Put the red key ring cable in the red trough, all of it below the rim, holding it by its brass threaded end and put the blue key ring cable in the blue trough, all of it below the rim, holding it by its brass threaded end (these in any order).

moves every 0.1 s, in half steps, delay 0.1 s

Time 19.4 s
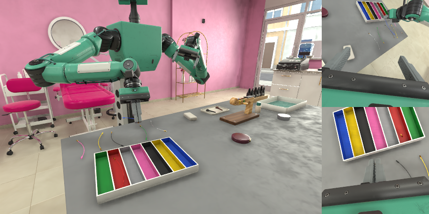C517 R475557383514583445403500475003e376516422 L526512480464558427407471523110e578541582

R578490423496512500500
R585500416494514497500e608518480
R589502414494514497500
R589502414494512499500
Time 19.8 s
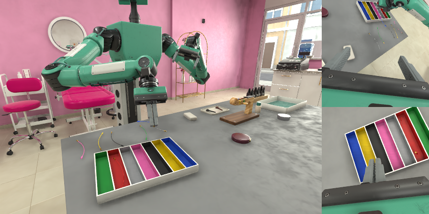C517 R492556365509581442401500484003e397520418 L526512480464558427407471523110e578541582

R587502416494512499500
R578502425494512499500e609488497
R564504438496510500500e593470493
R542500458496506498500e563468492
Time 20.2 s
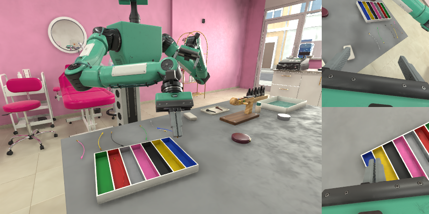C517 R508558350504580440400500492003e419517417 L526512480464558427407471523110e578541582

R523498474e537476494
R507498491
R500500498
hold
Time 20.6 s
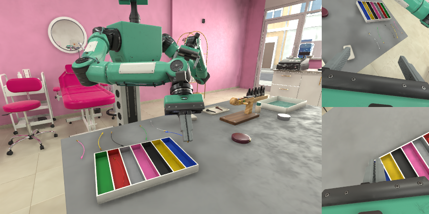C517 R511558346505579439400501493003e423514416 L526512480464558427407471523110e578541582

R500498502
hold
hold
hold
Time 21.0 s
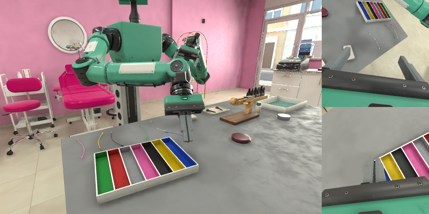C517 R511558346505579439400501493003e423514416 L526512480463558427407471523110e578541582

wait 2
R498504502
R498514504
R499534508500500502500
R499550510e510508505
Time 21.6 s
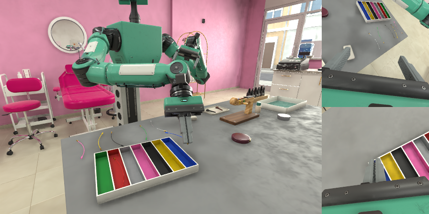C517 R511561346504579439400500494003e423515416 L526512480463558427407471523110e578541582

R499560508e510504503
R498558502e512508505
R500550502
R498540502
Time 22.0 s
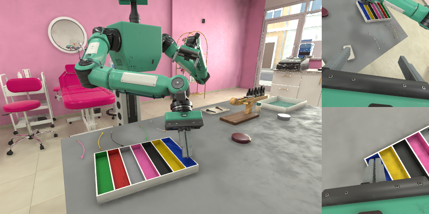C517 R511573347504579439400500494003e425517417 L526512480463558427407471523110e578541582

R498524504
R498514504
hold
hold
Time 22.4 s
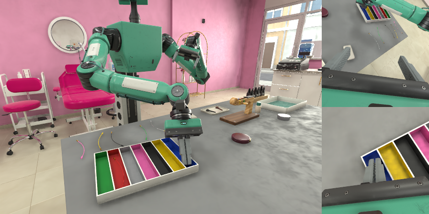C517 R511577347504579439400500494003e425519418 L526512480463558427407471523110e578541582

hold
hold
hold
R500498502500500500510
R500498502500500500506
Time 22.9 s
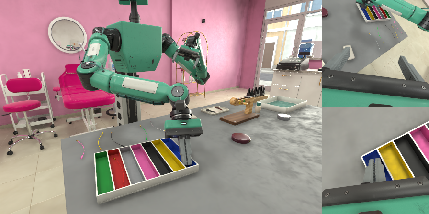C517 R511577347504579439400500494003e425519418 L526512480463558427407471523110e578541582

hold
hold
hold
hold
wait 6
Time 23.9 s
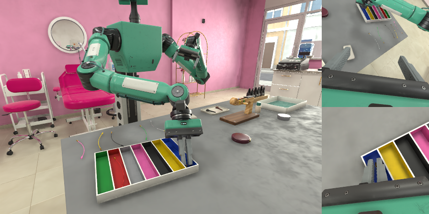C517 R511577347504579439400500494007e425519418 L526512480463558427407471523110e578541582

hold
hold
hold
hold
hold
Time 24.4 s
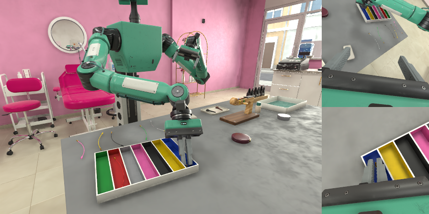C517 R511577347504579439400500494007e425519418 L526512480463558427407471523110e578541582

hold
hold
hold
hold
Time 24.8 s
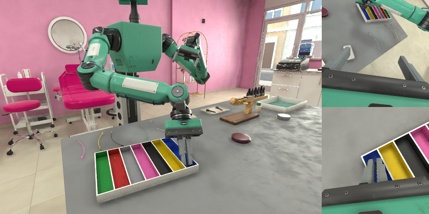C517 R511577347504579439400500494007e425519418 L526512480463558427407471523110e578541582

hold
hold
hold
hold
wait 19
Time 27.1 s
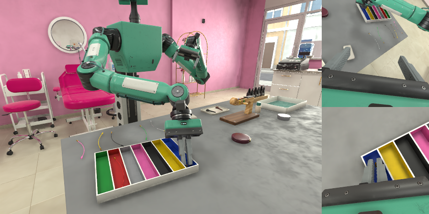C517 R511577347504579439400500494007e425519418 L526512480463558427407471523110e578541582

hold
hold
hold
hold
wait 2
